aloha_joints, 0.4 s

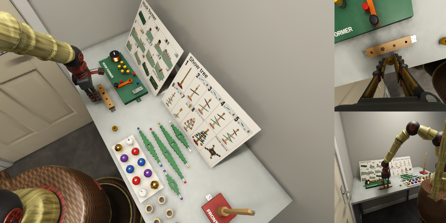R joints -40 17 40 90 0 33 -115, 442 347 51, 0 0 -100, -42 -91 0, 24. Torso joints 244. Base. Camera 350 -272 877, 32 33 -89, 73 -69 1
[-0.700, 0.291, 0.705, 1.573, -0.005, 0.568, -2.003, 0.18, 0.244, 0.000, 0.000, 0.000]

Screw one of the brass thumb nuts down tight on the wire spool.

[-0.682, 0.435, 0.577, 1.357, -0.004, 0.772, -2.022, 0.00, 0.244, 0.000, 0.000, 0.000]
